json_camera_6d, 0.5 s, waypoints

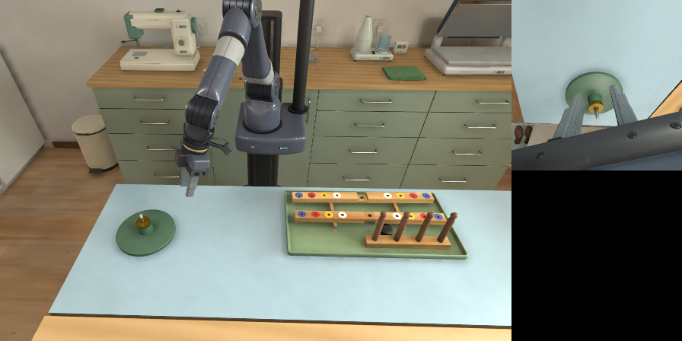R -189 46 908, -27 83 49, 48 55 -69, 38. Base. Camera 766, -1 -77 -64
{"arm": {"position": [-0.189, 0.046, 0.908], "rotation": [0.839, -0.049, 0.542, 0.475, 0.551, -0.686], "gripper": 0.038}, "base": [0.000, 0.000, 0.000]}

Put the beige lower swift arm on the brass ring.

{"arm": {"position": [-0.010, 0.040, 0.942], "rotation": [0.960, -0.187, 0.207, 0.279, 0.604, -0.747], "gripper": 0.038}, "base": [0.000, 0.000, 0.000]}
